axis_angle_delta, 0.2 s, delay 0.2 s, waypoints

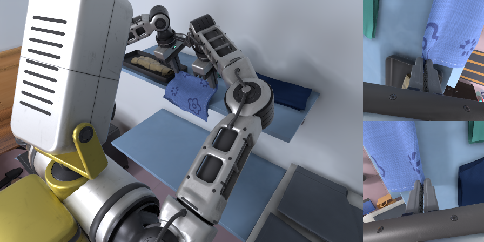R 547 22 499, 34 -1 -94, 94 -4 34, 4. L 554 194 500, 34 -2 -94, -94 4 -34, 4. Base. Camera -29 -334 873, 58 52 -63, 65 -76 -3

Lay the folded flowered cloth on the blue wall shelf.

right position: 5.3 -0.1 -1.6; rotation: -0.10 -0.96 -0.26 6.7; gripper: 0.1
left position: 5.8 0.0 -1.6; rotation: -0.02 -0.98 -0.21 6.9; gripper: 0.1
